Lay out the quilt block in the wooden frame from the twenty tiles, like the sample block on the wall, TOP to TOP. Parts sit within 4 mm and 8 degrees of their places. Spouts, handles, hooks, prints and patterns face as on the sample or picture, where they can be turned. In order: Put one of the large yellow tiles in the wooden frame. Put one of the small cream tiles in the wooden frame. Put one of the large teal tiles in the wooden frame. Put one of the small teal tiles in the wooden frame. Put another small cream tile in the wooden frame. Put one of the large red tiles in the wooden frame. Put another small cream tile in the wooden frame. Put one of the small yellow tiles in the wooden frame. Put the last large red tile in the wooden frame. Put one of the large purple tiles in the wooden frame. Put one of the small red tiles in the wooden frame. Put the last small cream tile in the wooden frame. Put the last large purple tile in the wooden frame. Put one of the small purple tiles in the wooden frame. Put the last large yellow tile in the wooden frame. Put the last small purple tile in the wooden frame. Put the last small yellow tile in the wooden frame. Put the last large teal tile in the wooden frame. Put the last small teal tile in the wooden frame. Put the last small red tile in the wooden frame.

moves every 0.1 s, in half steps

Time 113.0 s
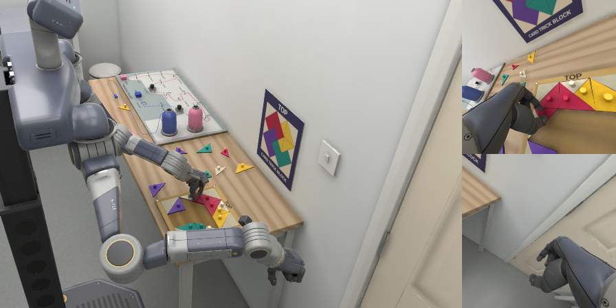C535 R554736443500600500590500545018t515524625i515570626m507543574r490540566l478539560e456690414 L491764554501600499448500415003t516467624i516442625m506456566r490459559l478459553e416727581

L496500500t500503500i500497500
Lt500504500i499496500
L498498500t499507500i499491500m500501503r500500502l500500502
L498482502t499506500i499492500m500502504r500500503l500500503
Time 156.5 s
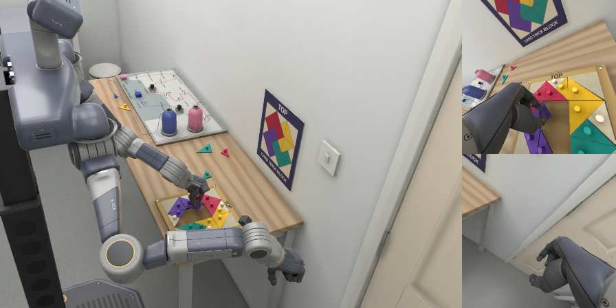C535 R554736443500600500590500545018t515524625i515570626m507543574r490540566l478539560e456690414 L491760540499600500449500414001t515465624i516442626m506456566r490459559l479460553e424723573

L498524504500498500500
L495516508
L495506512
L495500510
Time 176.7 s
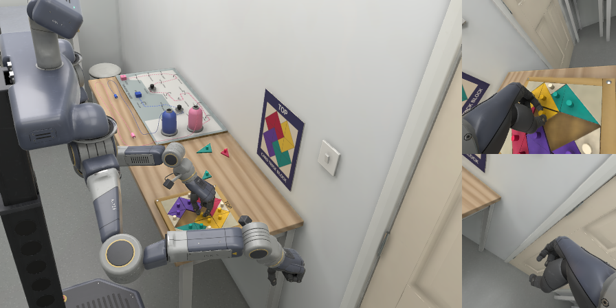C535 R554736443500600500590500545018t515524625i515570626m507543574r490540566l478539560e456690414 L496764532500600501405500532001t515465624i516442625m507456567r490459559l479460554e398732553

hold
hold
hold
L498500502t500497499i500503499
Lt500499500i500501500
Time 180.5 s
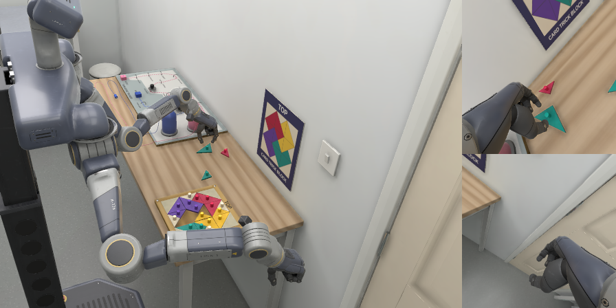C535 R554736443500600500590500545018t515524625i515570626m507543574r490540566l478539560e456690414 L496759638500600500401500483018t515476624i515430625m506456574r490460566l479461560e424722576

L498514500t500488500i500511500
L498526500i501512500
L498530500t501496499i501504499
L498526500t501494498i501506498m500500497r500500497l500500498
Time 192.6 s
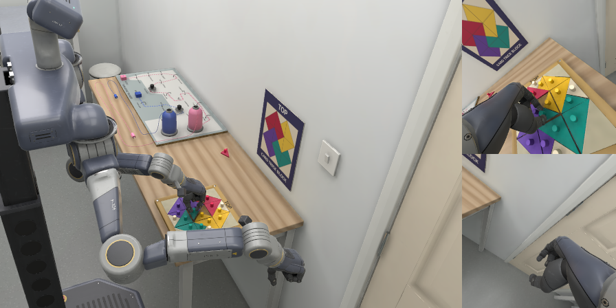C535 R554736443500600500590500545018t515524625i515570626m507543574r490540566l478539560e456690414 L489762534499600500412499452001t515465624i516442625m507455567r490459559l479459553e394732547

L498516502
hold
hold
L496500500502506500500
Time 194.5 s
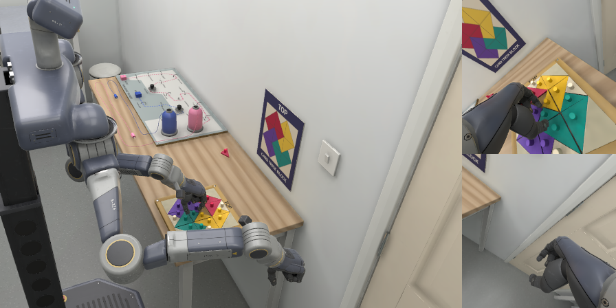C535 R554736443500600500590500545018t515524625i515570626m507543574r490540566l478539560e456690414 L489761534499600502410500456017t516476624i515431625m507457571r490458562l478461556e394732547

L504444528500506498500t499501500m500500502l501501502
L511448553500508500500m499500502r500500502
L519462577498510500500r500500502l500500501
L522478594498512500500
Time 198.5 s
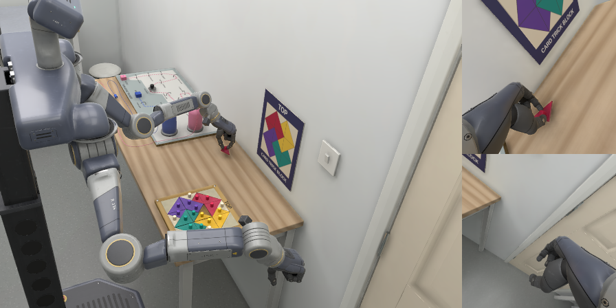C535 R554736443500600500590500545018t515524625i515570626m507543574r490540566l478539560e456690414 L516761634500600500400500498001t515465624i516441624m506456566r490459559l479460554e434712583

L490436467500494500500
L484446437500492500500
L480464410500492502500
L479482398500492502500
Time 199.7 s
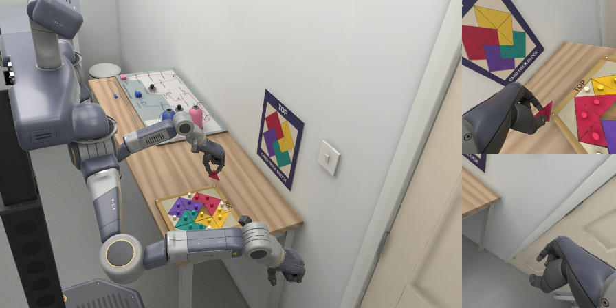C535 R554736443500600500590500545018t515524625i515570626m507543574r490540566l478539560e456690414 L504751572500600500402500478001t515465624i516441624m506456566r490459559l479460554e409729552

L477502396500490500500
L479504396500490500500
L479508398498492500500
L480514410498492502500
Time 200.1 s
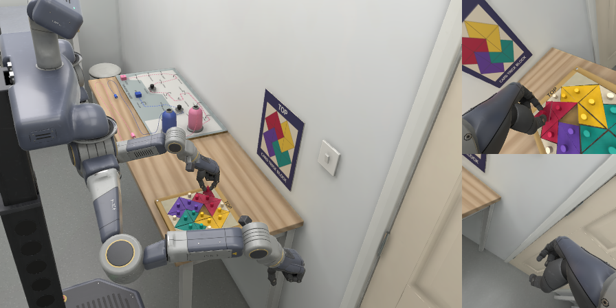C535 R554736443500600500590500545018t515524625i515570626m507543574r490540566l478539560e456690414 L500752549500600500404500471001t515465624i516441624m506456566r490459559l479460554e402730548

L483518425500492502500e485496479
L487522449500494500500e489496483
L492524471
L495516490
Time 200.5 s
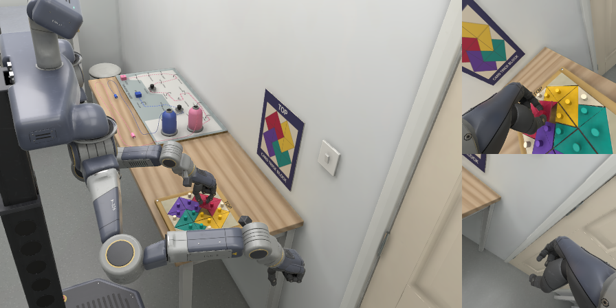C535 R554736443500600500590500545018t515524625i515570626m507543574r490540566l478539560e456690414 L498757539500600500405500468001t515465624i516441624m506456566r490459559l479460554e399730546

hold
hold
L498500502
L498502502500498500500
L498514502
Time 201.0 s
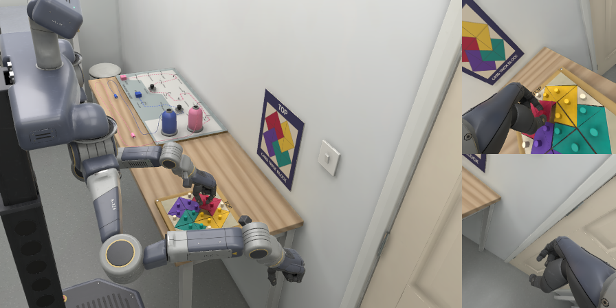C535 R554736443500600500590500545018t515524625i515570626m507543574r490540566l478539560e456690414 L498758539500600500405500467001t515465624i516441624m506456566r490459559l479460554e399730546

L500522500498498498500
L500518502
hold
hold
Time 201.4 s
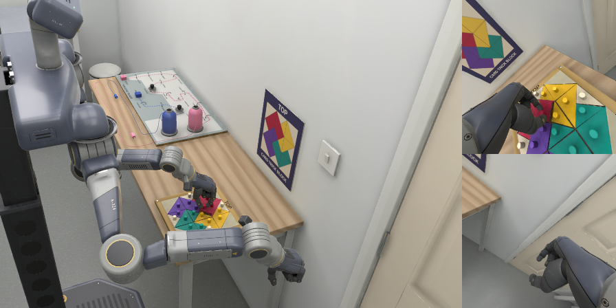C535 R554736443500600500590500545018t515524625i515570626m507543574r490540566l478539560e456690414 L498761540500600500406500467001t515465624i516441624m506456566r490459559l479460554e398731547

hold
L496500500500502500500
L496504500500504500500
L498510500
L498514500
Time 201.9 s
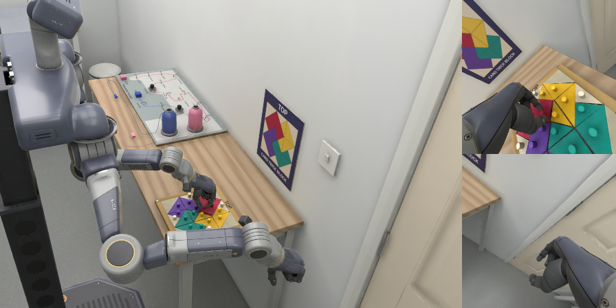C535 R554736443500600500590500545018t515524625i515570626m507543574r490540566l478539560e456690414 L498763539500600500405500468001t515465624i516441624m506456566r490459559l479460554e398731547

L498510500
L500504498
hold
L498498500
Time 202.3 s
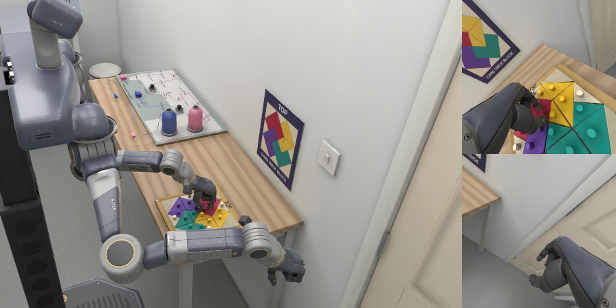C535 R554736443500600500590500545018t515524625i515570626m507543574r490540566l478539560e456690414 L498764539500600500405500468001t515465624i516441624m506456566r490459559l479460554e398731547

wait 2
Lt500496499i500503499
L498500502t500499500i500501500
Lt500501500i500499500
Lt500502500i500498500
Lt500503500i500496500
L498498500t500504500i500495500
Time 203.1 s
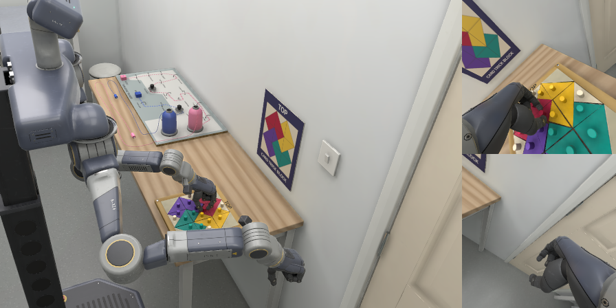C535 R554736443500600500590500545018t515524625i515570626m507543574r490540566l478539560e456690414 L498764539500600500405500468004t515467624i516439625m506456566r490459559l479460554e398731547

L496482500t500508500i499493500m500501503r500500502l500500502
L496464502500502498500m500502504r500500503
L493448516500510498500i499496501m500502504r500500504
L488438531500520500500t500502501m500500502l500500502
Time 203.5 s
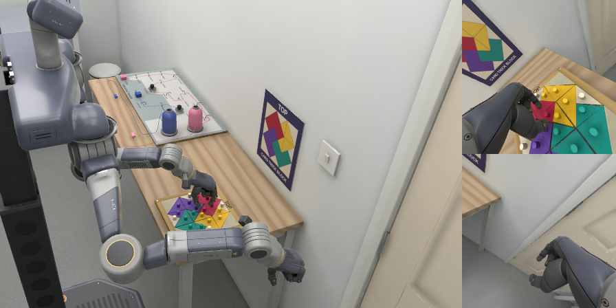C535 R554736443500600500590500545018t515524625i515570626m507543574r490540566l478539560e456690414 L498758540501600500404501471014t515474624i515432625m506458570r491459562l479460556e398731547

L480436555500526502500m500500502
L473438570500530500500t500501500r499500502l500500502
L461446578500532500500m500500502
L451452577502532500500m500499502
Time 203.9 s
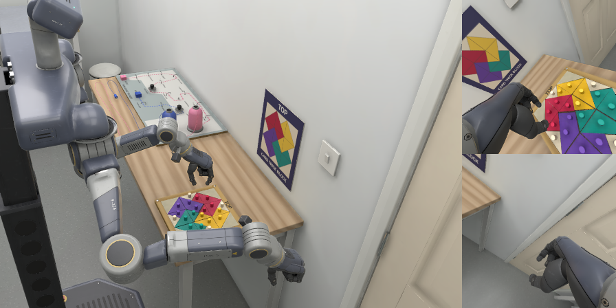C535 R554736443500600500590500545018t515524625i515570626m507543574r490540566l478539560e456690414 L492745554501600500400501492016t515476624i515430626m506458572r490459565l478460558e398732552

L441456572502532500500r500501501l500501501e499506518
L431458568500530502500m500499501e499504514
L426460561500528502500m500499501
L422464555500526500500m500499501l501501501
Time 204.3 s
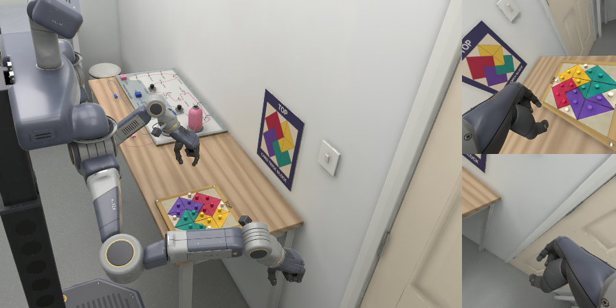C535 R554736443500600500590500545018t515524625i515570626m507543574r490540566l478539560e456690414 L478735568501600500401501515017t515476624i515431626m506457573r490460566l478461559e397733556

L427470547500524500500
L435476538500520502500
L450480529500514502500
L465486520500510502500
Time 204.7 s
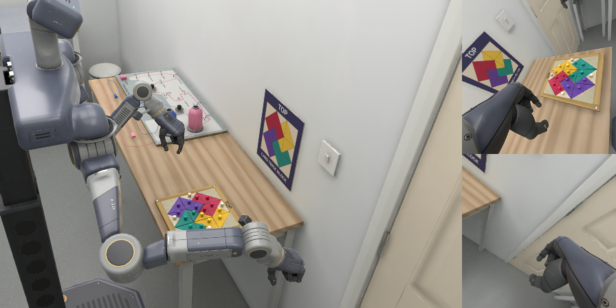C535 R554736443500600500590500545018t515524625i515570626m507543574r490540566l478539560e456690414 L465730577501600500404501530017t515476624i515431626m506457574r490460566l479461560e397734560

L481494511
hold
hold
hold
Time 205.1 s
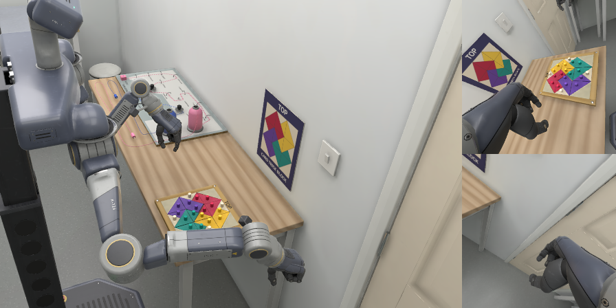C535 R554736443500600500590500545018t515524625i515570626m507543574r490540566l478539560e456690414 L463729578501600500405501532017t515476624i515431626m506457574r490460566l479461560e398734560

hold
hold
hold
hold
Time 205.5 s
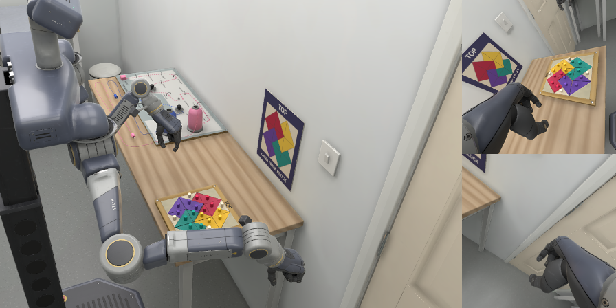C535 R554736443500600500590500545018t515524625i515570626m507543574r490540566l478539560e456690414 L463729578500600500405500532017t515476624i515431626m506457574r490460566l479461560e398734560

hold
hold
hold
hold
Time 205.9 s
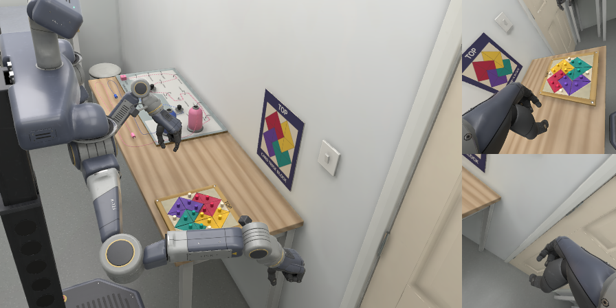C535 R554736443500600500590500545018t515524625i515570626m507543574r490540566l478539560e456690414 L463729578500600500405500532017t515476624i515431626m506457574r490460566l479461560e398734560

done
